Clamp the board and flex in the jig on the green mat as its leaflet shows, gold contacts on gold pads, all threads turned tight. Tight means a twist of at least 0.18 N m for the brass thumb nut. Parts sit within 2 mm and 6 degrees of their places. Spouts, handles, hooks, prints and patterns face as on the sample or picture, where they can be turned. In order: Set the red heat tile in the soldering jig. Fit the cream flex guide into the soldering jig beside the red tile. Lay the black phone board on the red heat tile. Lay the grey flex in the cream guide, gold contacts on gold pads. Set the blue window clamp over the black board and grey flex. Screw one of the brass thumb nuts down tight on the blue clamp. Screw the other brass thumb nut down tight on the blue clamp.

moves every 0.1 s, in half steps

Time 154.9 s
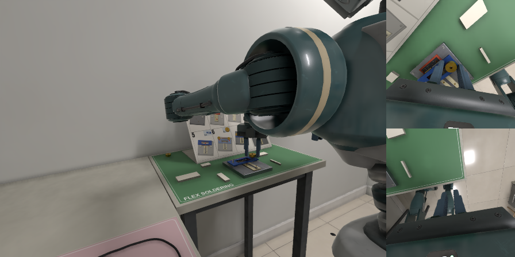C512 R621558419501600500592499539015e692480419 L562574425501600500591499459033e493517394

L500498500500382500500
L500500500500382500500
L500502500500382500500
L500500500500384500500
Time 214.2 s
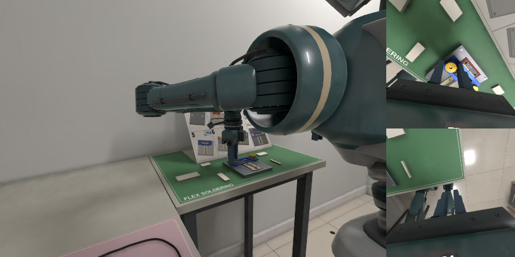C512 R621558419501600500592499539015e692479420 L540575416500600501562499578027e475510378

L498500499500616500500
L498500499500616500500
L498500499499616502500e501490503
L498500499499616502500
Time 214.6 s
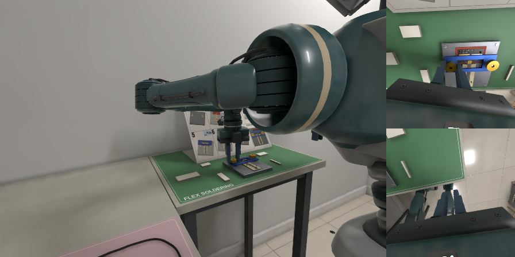C512 R621558419501600500592499539015e692479420 L540575416501600501600499502024e475508378

L498500499499616502500
L498500499499618502500e501488503
L498500499499618502500
L498500499501618503500
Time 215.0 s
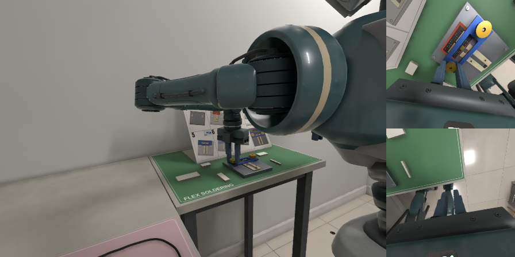C512 R621558419501600500592499539015e692479420 L540575416501600500565499424024e475506378

L498500499501618503500
L498500499501618503500e501490503
L498500499502618501500
L498500499502618501500
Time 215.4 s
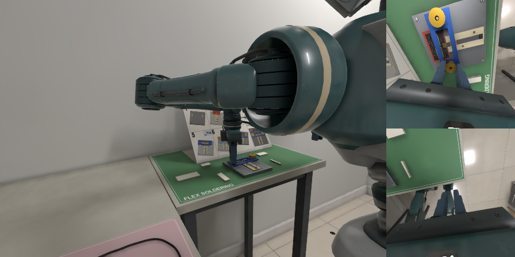C512 R621558419501600500592499539015e692479420 L540575416501600500493500400024e476505379

L498498499502620501500e501490503
L498498499502618501500
L498498499502620501500
L498498499503620499500e501492498
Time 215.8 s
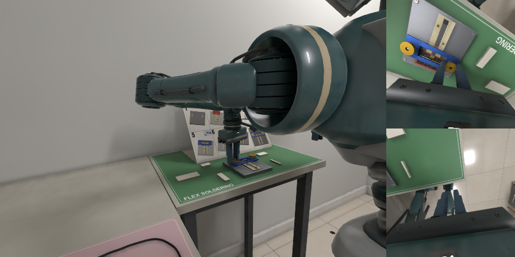C512 R621558419501600500592499539015e692479420 L540575416501600500414501450025e476504379

L498498499503624499500
L500498496502624501500
L500498496502608501500e500492500
L499498494499592502500
